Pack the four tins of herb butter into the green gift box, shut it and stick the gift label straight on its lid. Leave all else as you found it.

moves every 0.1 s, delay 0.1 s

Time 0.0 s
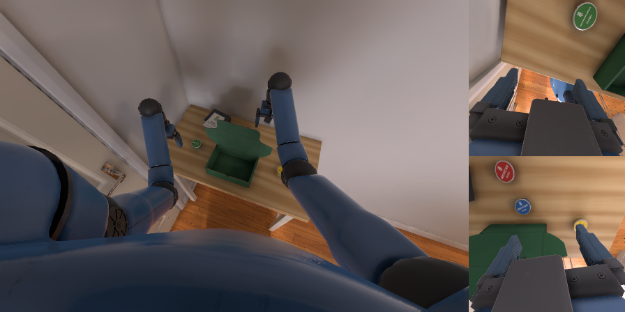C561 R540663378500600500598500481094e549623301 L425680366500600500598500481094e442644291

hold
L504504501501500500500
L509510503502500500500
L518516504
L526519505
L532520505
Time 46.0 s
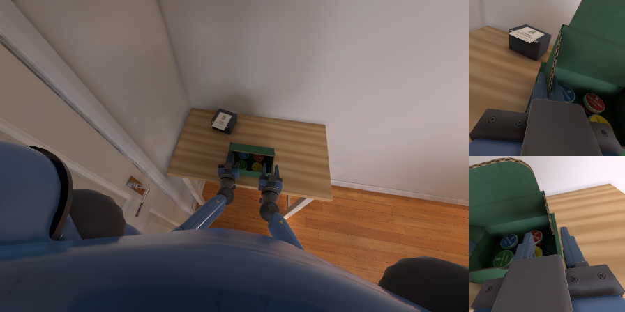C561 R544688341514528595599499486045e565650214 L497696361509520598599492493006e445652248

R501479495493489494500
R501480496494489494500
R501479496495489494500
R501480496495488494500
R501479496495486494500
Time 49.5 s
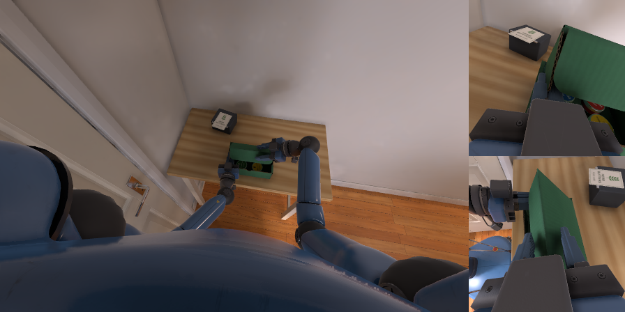C561 R528679353425562523515483597046e560648261 L497696361509519598599492492006e445652248

hold
L500499500500500500517
R500503501
hold
hold
L501500500
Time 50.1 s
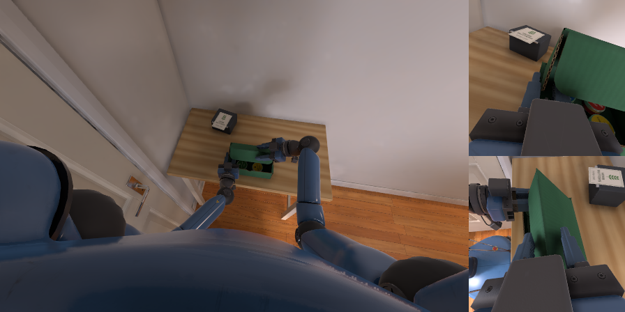C561 R528680353426563523516483597046e560648261 L497696361509519598599492492023e445652248

hold
L499500493
L497501481
L495500469
L493498461
R500504500502501499500 L491496463499500502511
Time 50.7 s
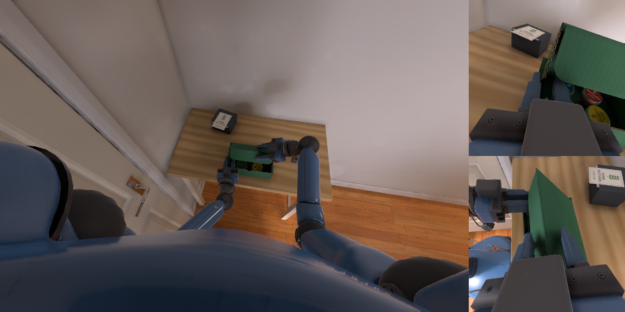C561 R528680353426563523516483597046e560648261 L496696354509519598599492492023e440651244

R500507497505501499500 L490495472498502505500
R499510495509501498500 L488495484497504510500
R499513493512501497500 L486496495497506514500
R499516492514500497500 L485496502496507516500
R499517492516500497500 L484495505496507517500
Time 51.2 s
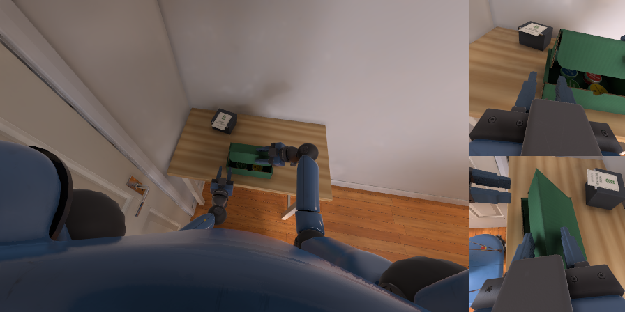C561 R527683351427561531515470594046e559650254 L490693341511525596599505487034e429647235

R499517493516501497500 L485496508497507517500
R499517494515501498500 L486498511497507518500
R500515495513501498500 L487498514497507518500
R500512497510500498500 L490498517499508517500
R500508497503500499518 L493499520500508517500
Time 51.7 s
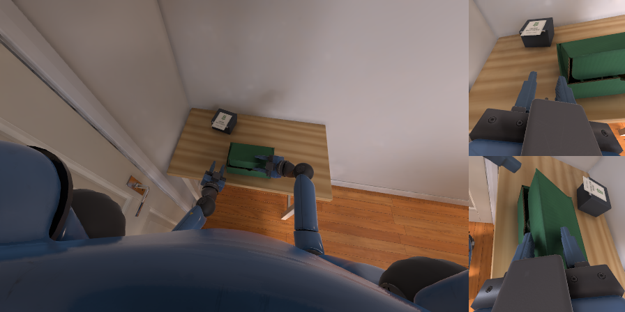C561 R527692347430553548513444582046e557652240 L482691345514536592589535473034e433646227

R500504496493501501500 L495500522500508518500
R500503495486501502500 L496501524499508518500
R499502495483500502500 L496502524500509517500
R499502495483500503500 L496502525501510517500
R499504495483500503500 L496502526501510516500
